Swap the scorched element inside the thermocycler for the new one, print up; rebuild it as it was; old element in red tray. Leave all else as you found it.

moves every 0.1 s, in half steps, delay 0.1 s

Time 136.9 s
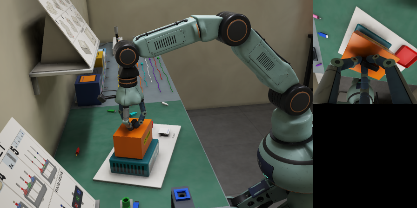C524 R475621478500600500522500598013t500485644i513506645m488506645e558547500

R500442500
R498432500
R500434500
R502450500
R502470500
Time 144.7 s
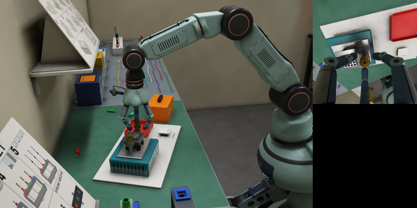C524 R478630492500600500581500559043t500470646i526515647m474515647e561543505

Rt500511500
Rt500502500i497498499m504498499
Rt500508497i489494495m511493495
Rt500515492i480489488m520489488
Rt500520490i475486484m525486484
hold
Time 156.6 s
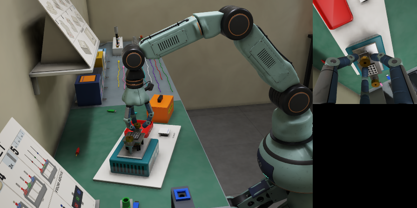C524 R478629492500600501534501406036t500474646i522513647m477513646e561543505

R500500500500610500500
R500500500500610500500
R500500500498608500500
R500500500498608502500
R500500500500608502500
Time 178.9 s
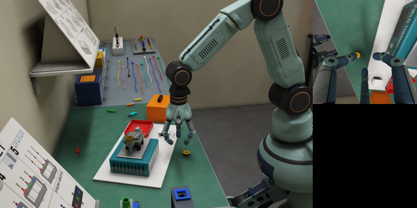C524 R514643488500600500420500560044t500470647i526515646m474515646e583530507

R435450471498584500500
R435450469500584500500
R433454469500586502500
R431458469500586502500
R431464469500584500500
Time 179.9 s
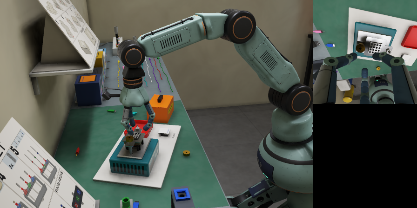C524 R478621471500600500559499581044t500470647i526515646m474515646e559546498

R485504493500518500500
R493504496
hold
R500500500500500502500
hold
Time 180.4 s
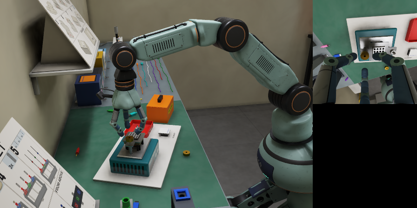C524 R473622469501600501572499569044t500470647i526515646m474515646e555551496

hold
hold
hold
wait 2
R500520500
R500538500
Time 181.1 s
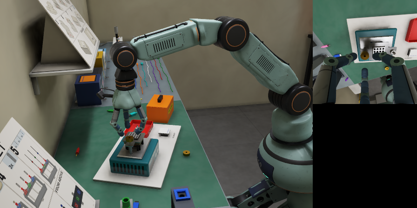C524 R473622469500600500572500569044t500470647i526515646m474515646e556550496

R500538500
R500528500
R500516500
hold
hold
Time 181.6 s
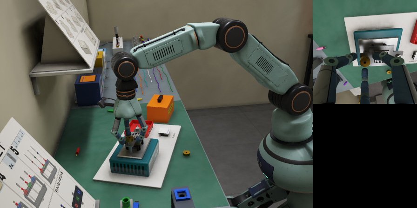C524 R473630469500600500572500569044t500470647i526515646m474515646e555551496

Rt500506500i495497500m505498500
Rt500512500i490494500m510495500
Rt500512500i490494500m510494500
Rt500502499i497499499m502498499
Rt500507496i490494495m510494495
Rt500514493i483490490m516491490
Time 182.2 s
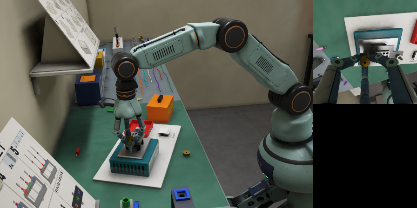C524 R473630469500600500572500569025t500480647i518510647m482510647e555551496

Rt500517492i479488488m521488488
hold
Rt500512495i485491492m515492493
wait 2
Rm515492492
R500500500500498500500
R500500500500488500500
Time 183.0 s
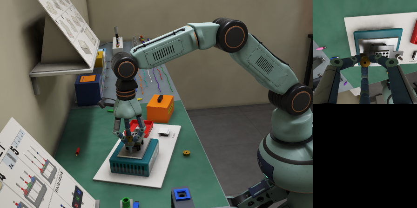C524 R473630469500600500572500569021t500481646i516510645m484509645e555551496

R500500500500478500500
R500500500500470500500
R500500500500464500500
R500500500500452500500
R500498500500440498500
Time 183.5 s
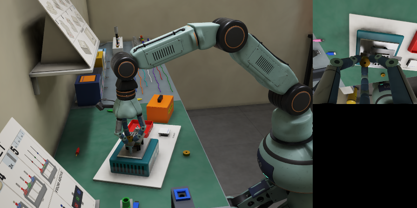C524 R473630469500600500555500583021t500481646i516510645m484509645e555551496

R500498500500428498500
R500500500500416500500
R500500500500404502500
R500498500500396500500t500514493i483489490m518491490
R500498500502394500500t500516492i481487488m520490488
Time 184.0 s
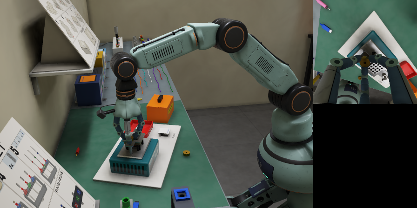C524 R473630469500600500484500599021t500481646i516510645m484509645e555551496

R500500500502392500500t500518491i479486486m522488486
R500500500500390500500
R500498500500390498500
R500498500500392500500
R500500500500394500500
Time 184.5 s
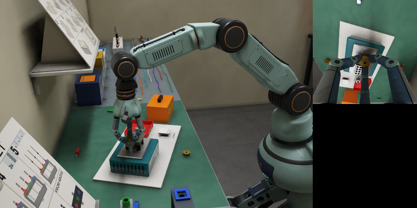C524 R473630469500600500407500537020t500482645i516509645m484509645e554551496

R500498500502394500500
R500498500502390500500
R500500500500392500500
R500500500500392500500
R500498500502392500500i478488486m521487487
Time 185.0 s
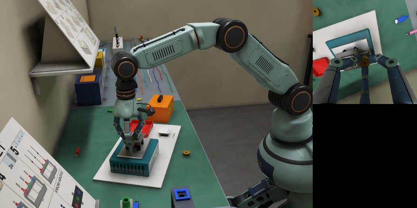C524 R473630469500600500420500439020t500482645i516509645m485509645e555551496

R500498500502392500500
R500500500500392498500
R500500500500392498500
R500498500500394500500
R500498500500390502500
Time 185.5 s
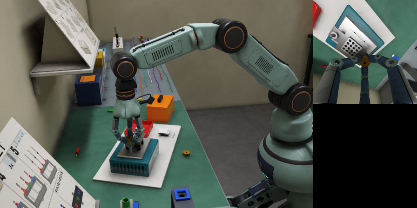C524 R473630469501600500511500401020t500482645i516510645m484509645e554552496

R500500500500392500500
R500498500502390500500
R500498500502390500500
R500498500500398500500t500513494i484490491m517491491
R500500500500436500500t500505498i494496497m506497497
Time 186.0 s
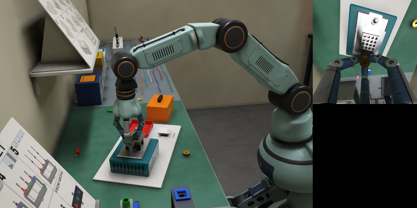C524 R473630469500600500591500460020t500482645i515510645m484509645e555551496

R500500500500472500500t500499500i501500500m499500500
Rt500497500i503502500m497501500
R500500500500506500500t500496500i503502500m497502500
R500500500500546500500
R500500500500588500500i502501500
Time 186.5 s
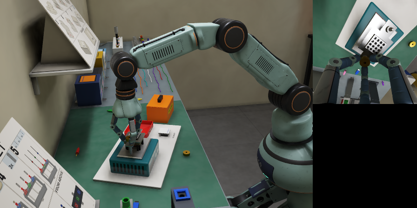C524 R473629469500600500599500487027t500479646i518511645m481510645e554551496

R500500500500604500500t500498500i502501500m498501500
R500500500500610500500t500498501i503501501m498502501
R500500500500608500500t500498501
R500500500500608502500m498501501
R500500500500610502500t500499500
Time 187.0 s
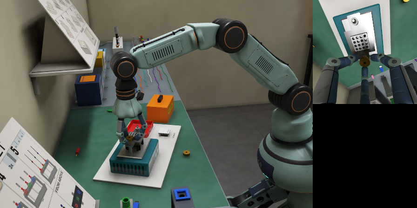C524 R473629469500600501548500412034t500475647i521513646m479512646e554552496

R500500500498610500500
R500500500498610500500
R500500500500610500500
R500500500500608500500
R500500500498610500500
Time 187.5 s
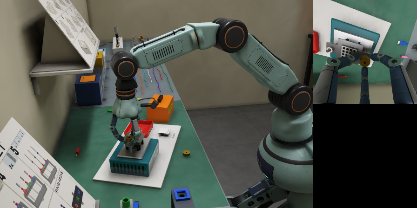C524 R473629469500600500448500414035t500474647i522513646m478513647e555551496

R500500500498610500500
R500500500500612500500
R500500500500610500500
R500500500500608502500
R500500500500606502500
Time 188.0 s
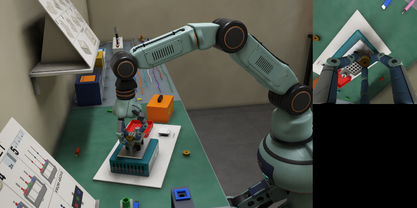C524 R473629469500600500400500502035t500474647i522513646m478513647e554552496

R500500500498608500500
R500500500498610500500
R500500500500610500500
R500500500500610500500
R500500500500608500500
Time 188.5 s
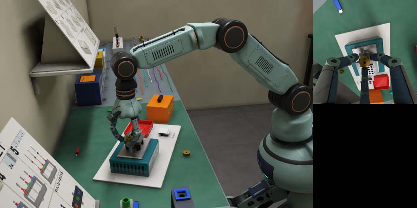C524 R473629469500600500451500587035t500474647i522513646m478513647e554551496

R500500500500608500500
R500500500500612502500t500505500i496498500m504498500
R500500500500610502500
R500500500500602500500t500505500i496498500m505498500
R500500500500562500500t500505500i496497500m505498500
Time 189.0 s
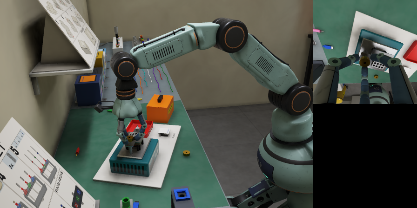C524 R473629469500600500550500586030t500478647i520512647m480511647e555551496

R500500500500520500500t500505500i496497500m504498500
Rt500504498i496497498m505497498
Rt500510495i488493493m513492493
R500500500500492500500t500516491i480489487m520488487
R500500500500454500500t500518491i479488487m521487486
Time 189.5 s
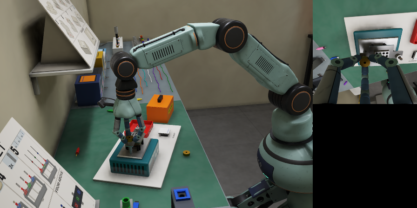C524 R473630469500600500572500569022t500481646i516509646m484510647e554552496

R500498500500414500500
R500498500500396500500t500517491m522488486
R500498500500390500500t500518490i478487486m523487485
R500498500500392500500
R500498500500390500500
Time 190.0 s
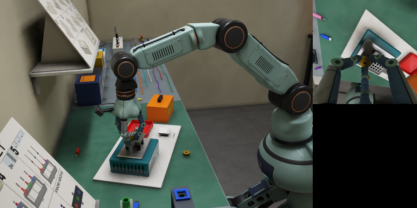C524 R473630469500600500506500600020t500482646i515509645m484509646e554551496

R500498500500390500500
R500498500500394500500
R500498500502392500500
R500498500502390500500
R500498500500390500500
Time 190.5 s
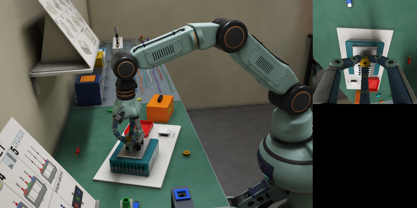C524 R473630469500600500417500556020t500482646i515509645m484509646e555551496

R500498500500392500500
R500498500500392500500
R500498500502390498500
R500498500502392500500
R500498500500390500500
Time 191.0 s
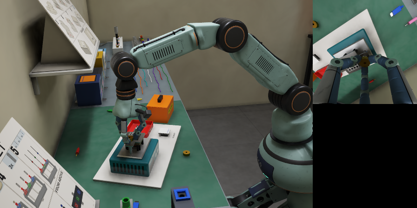C524 R473630469500600500410500457020t500482646i515509645m484509646e555551496

R500498500500392500500
R500498500502394500500
R500498500502392500500i479486486m524488485
R500498500500390500500
R500498500500392498500
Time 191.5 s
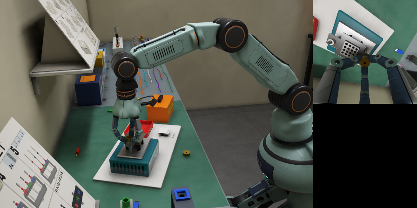C524 R473630469500600500491500400020t500482646i515509645m484509646e555551496

R500498500502392500500
R500498500500390500500
R500498500500390500500
R500498500500392500500
R500498500502400500500t500514493i483490490m518490489
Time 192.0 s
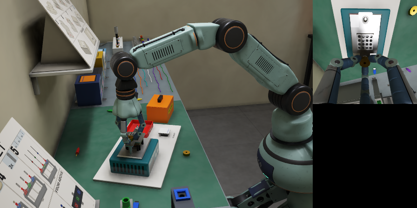C524 R473630469500600500581500441020t500482646i516509645m485510646e554551496

R500498500502434500500t500505498i494496497m506496497
R500498500500472500500t500499500i501500500m499500500
Rt500497500i503501500m497502500
R500498500500506500500t500495500i504502500m496503500
R500498500500546500500
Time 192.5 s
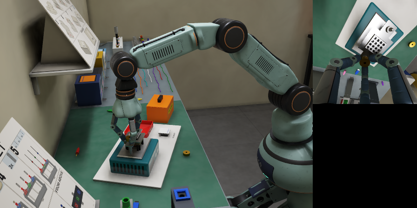C524 R473629469500600500599500489024t500480646i517510646m482510646e554552496

R500500500500588500500m497502500
R500502500500606502500t500498500i502502500
R500500500500608502500m498501500
R500500500498610500500i502502501
R500500500498608500500t500499501
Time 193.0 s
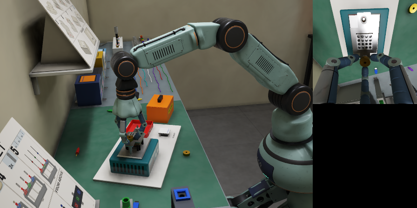C524 R473629469499600500564501423033t500475646i521512646m479513646e555551496

R500500500500610500500
R500500500500608500500
R500502500498608500500
R500500500498610500500
R500500500500610500500
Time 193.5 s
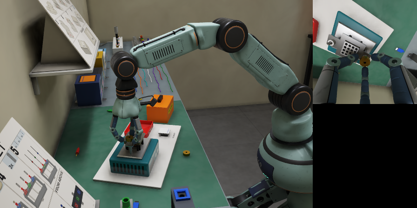C524 R473629469500600500467500406036t500474647i522513647m478513646e555551496

R500500500500608500500
R500500500498608500500
R500500500498608500500
R500500500500608500500
R500500500500610500500
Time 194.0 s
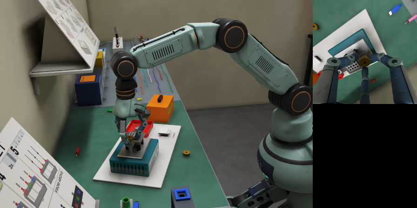C524 R473629469500600500402500480036t500474647i522513647m478513646e554551496

R500500500500608500500
R500500500500610500500
R500500500500610502500
R500500500500610502500
R500498500500608500500
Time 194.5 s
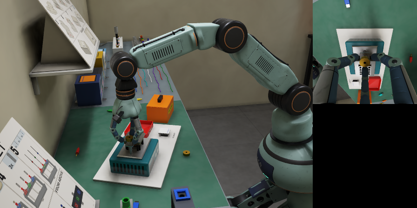C524 R473629469500600500434500575036t500474647i522513647m478513646e555551496

R500500500498610500500
R500500500498608502500
R500500500500610500500t500506500i496497500m504497501
R500500500500610500500m508495501
R500500500500600500500t500506500i495497500m503498501
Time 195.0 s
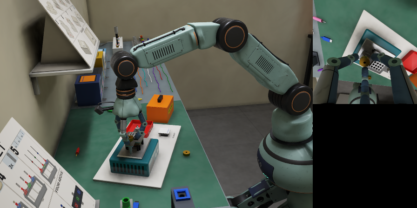C524 R473629469500600500531500595034t500475647i522513647m478513646e554551496

R500500500500562500500t500505500i495497500m505497500
R500500500500522500500t500502500i499499500m502498499
R500500500500504500500t500508496i491495495m511493494
Rt500514492i483491490m519489489
R500500500500492500500t500515492i482490490m519489489
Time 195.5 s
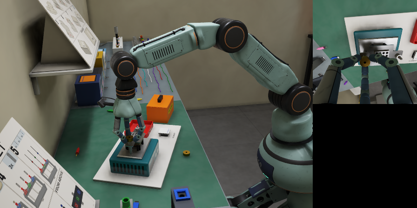C524 R473629469500600500572500569023t500481647i517510647m483510647e555551496

R500500500500454500500
R500498500500412500500i483490490m518489489
R500498500500396500500t500514493m519489489
R500498500500394500500t500516492i481488488m522488487
R500498500500390500500t500518491i479487487m524487485
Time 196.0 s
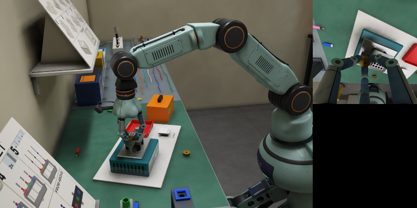C524 R473629469500600500526500597020t500482646i516510646m484509646e554551496

R500498500502390500500t500519490i478486486m525486484
R500498500502390500500
R500498500500390500500
R500498500500390500500
R500498500500392500500
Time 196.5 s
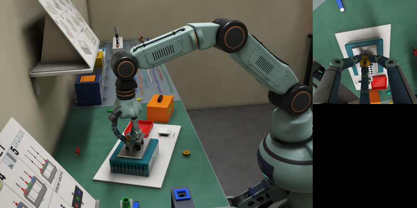C524 R473629469500600500430500571020t500482646i515510646m484509646e555551496

R500498500500392500500
R500498500500392500500
R500498500502392500500i479485486m526488484
R500498500502392500500
R500498500500390498500
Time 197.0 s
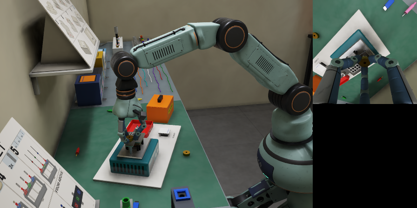C524 R473629469500600500403500477020t500482646i515509646m484508646e555551496

R500498500500392498500
R500498500500392500500
R500498500500392500500
R500498500500390500500
R500498500502390500500
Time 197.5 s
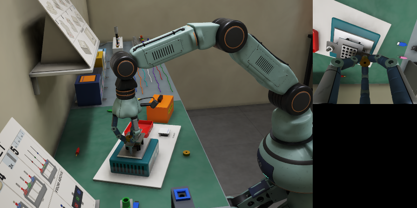C524 R473629469500600500470500405020t500482646i516509646m485509646e554552496

R500498500502392500500
R500498500500390500500
R500498500500392500500
R502498500500392500500i478486485m524486484
R502498500500392500500
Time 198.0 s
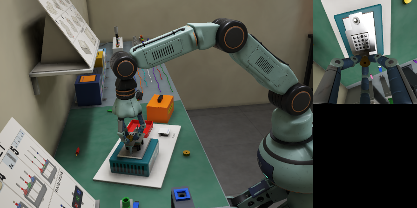C524 R473629469500600500567500426020t500482646i516509646m485510646e554552496

R500498500500398500500t500515493i483490490m519489489
R500498500500434500500t500505498i494496497m507496497
R500498500500472500500t500499500i501500500m500501500
R500498500500492500500t500497500i503501500m498502500
R500500500500506500500t500495500i504502500m496503500
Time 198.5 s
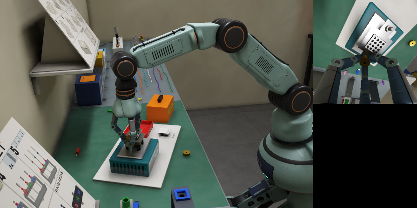C524 R473629469500600500599500488022t500481647i517509646m484509647e554552496

R500500500500546500500t500494500i506503500m494504500
R500500500500588500500i504503501m495503500
R500500500500606500500
R500500500500610500500m499500500
R500500500500608500500
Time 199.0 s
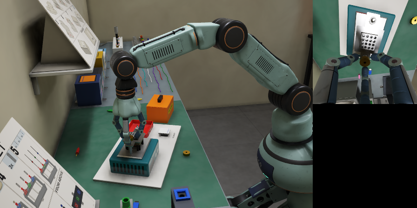C524 R473629469500600500578500438036t500474647i523513647m478513647e554551496

R500500500500608500500
R500500500500608500500
R500500500500608500500
R500500500500608500500
R500500500500610500500
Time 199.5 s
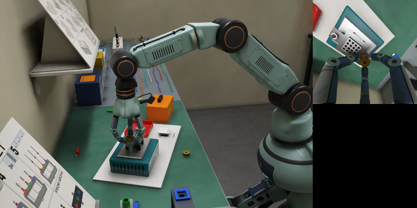C524 R473629469500600500487500401036t500474647i523513647m477513647e554551496

R500500500500608502500
R500500500498608502500
R500500500498610500500
R500502500500610500500
R500502500500608500500
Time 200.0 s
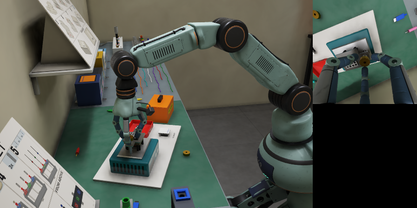C524 R473629469500600500408500461036t500474647i523513647m477513647e555551496

R500500500498610500500
R500500502498608500500
R500500500500610500500
R500498500500608500500
R500498500500608502500
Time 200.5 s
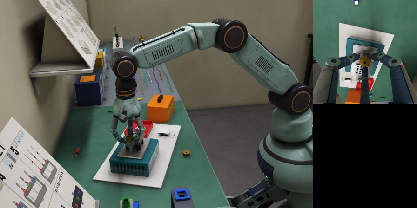C524 R473629469500600500420500560036t500474647i523513647m477513647e554552496

R500500500500608502500
R500500500500608500500
R500500500500608500500
R500500500500608500500t500505500i495497500m505497500
R500500500498610500500
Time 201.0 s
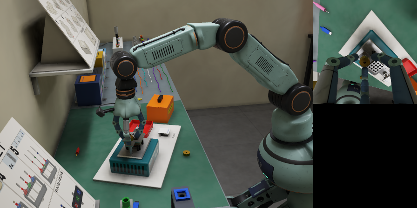C524 R473629469500600501510499599036t500474647i523513647m477513647e555551496

R500500500498602502500t500505500i495497500
R500500500500562500500t500505500i495497500m505497500
Rt500503500i498499500m502499500
Rt500507497i491495495m509495495
R500502500500500500500t500513494i483490490m517490490
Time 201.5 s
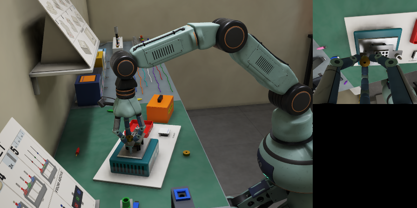C524 R473629469500600500572500569024t500480647i517510647m483510647e554551496

Rt500517491i477487486m522487486
R500500500500492500500t500517491i478488486m521487486
R500498500500454500500i478488486m521487486
R500498500500414500500t500517491m522487486
R500498500500396500500i478486486
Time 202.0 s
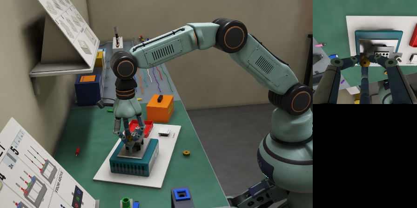C524 R473629469500600500561500579020t500482646i515510646m484509646e554552496

R500498500500392500500t500518490i478485485m524488485
R502498500500392500500
R502498500500390500500
R500498500500390500500
R500498500500390500500
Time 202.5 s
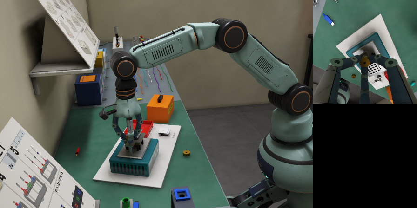C524 R473629469500600500465500594020t500482646i515510646m484508646e554551496

R502498500500392500500
R502498500502392500500
R500498500502390500500
R500498500500390500500
R500498502500394500500
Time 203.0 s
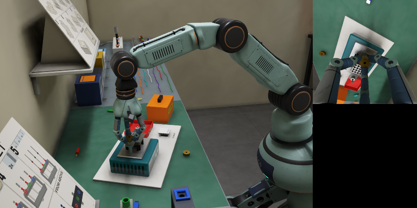C524 R473629469500600501401500517020t500482645i515510646m484509646e555551496

R500498502500392500500
R500498500500390500500
R500498500502390500500
R500498500502392500500i479485485m524489485
R500498500500392500500
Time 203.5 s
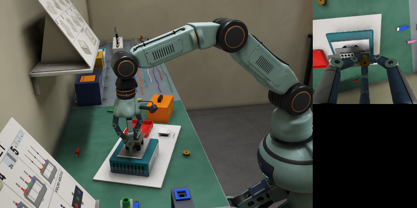C524 R473629469500600500434500425020t500482645i515509646m484509646e555551496

R500498500500390498500
R500498500502392500500
R500498500502392500500
R500498500500390500500
R500498500500390500500
